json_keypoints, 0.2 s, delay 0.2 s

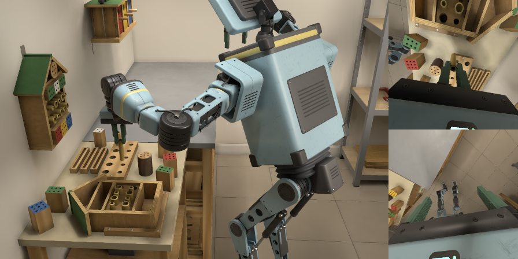R 399 -166 1175, 0 0 -100, 0 -100 0, 110. L 279 580 987, 0 0 -100, 73 68 0, 15. Base. Camera -837 1251 1665, 66 -61 -45, -68 -73 -1
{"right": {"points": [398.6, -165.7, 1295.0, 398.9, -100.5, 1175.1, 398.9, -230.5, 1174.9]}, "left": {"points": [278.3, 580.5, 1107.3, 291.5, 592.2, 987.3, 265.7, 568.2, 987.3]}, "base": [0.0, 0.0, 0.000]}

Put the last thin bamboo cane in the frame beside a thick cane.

{"right": {"points": [398.7, -165.8, 1294.3, 398.8, -100.7, 1174.4, 398.8, -230.7, 1174.3]}, "left": {"points": [211.6, 637.5, 1096.2, 218.8, 644.3, 976.2, 204.2, 630.6, 976.2]}}
